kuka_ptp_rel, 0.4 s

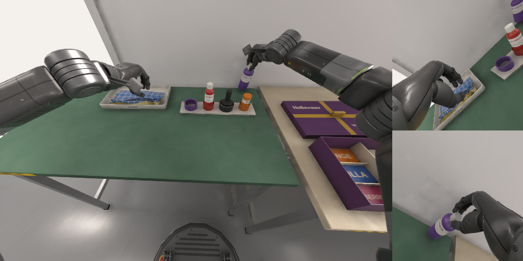R joints 108 31 -95 59 -122 41 -135, 798 -237 1003, 43 0 -90, 90 0 43, 19, tips 14 36 126, 24 68 126, 6 72 126, -10 40 66, -21 39 59. L joints 100 59 -75 119 50 -67 52, 570 207 1011, 41 0 -91, -89 22 -40, 17, tips 15 -31 124, 24 -63 125, 6 -63 125, -10 -40 66, -21 -39 59. Torso joints 192. Base. Camera 155 2 1272, 66 2 -75, 3 -100 0

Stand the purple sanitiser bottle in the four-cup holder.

R: PTP_REL {A1 7.78, A2 5.64, A3 0.20, A4 18.24, A5 -0.54, A6 9.97, A7 6.70}
R: GRIP(0.9)
R: SET_thumb({thumb_x 2.3, thumb_y 20.8, thumb_z -11.1})
R: SET_index({index_x -1.3, index_y -10.7, index_z -4.3})
R: SET_middle({middle_x 0.0, middle_y -10.1, middle_z -4.3})
R: SET_ring({ring_x 0.0, ring_y 0.0, ring_z -5.4})
R: SET_little({little_x 0.9, little_y 1.0, little_z -3.8})
L: PTP_REL {A1 0.14, A2 -0.04, A3 0.06, A4 -0.02, A5 0.12, A6 -0.10, A7 -0.06}
L: GRIP(17.3)
